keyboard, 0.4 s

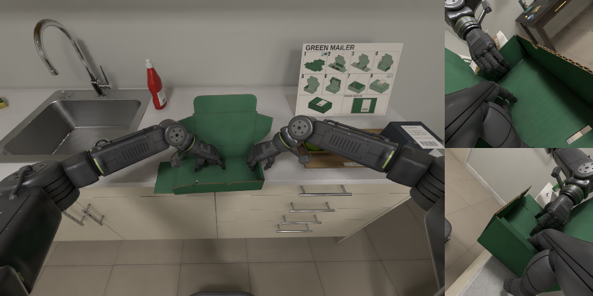R 128 516 377, 0 100 5, -100 0 -4, 29, tips 13 19 105, 17 60 106, 4 61 105, -10 61 102, -23 64 92. L -41 529 382, 1 100 1, -99 1 -10, 62, tips 13 12 102, 13 -87 104, 5 -37 62, -9 -33 55, -18 -32 51. Base. Head 0 48. Camera 1449, 0 74 67, 100 0 0

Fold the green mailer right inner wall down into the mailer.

R> a10 r3 x1 little 0 -1 0 L> x15
